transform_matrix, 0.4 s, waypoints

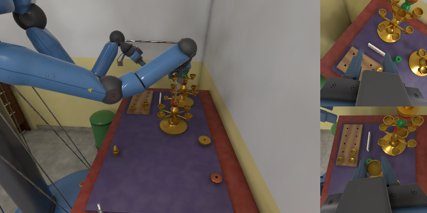R 679 88 265, 2 67 -74, 100 -2 1, 34. L 569 287 242, 66 11 -74, 16 -99 0, 46. Base. Camera 430 -691 596, 19 82 -54, 98 -21 2
right matrix: 0.009 1.000 0.020 0.679 0.741 -0.020 0.671 0.088 0.671 0.009 -0.741 0.265; gripper: 0.034
left matrix: 0.733 0.162 0.660 0.569 0.123 -0.987 0.105 0.287 0.669 0.004 -0.743 0.242; gripper: 0.046
base: 0.000 0.000 0.000

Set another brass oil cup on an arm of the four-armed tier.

right matrix: -0.055 0.997 -0.050 0.708 0.741 0.074 0.668 0.013 0.669 0.000 -0.743 0.261; gripper: 0.000
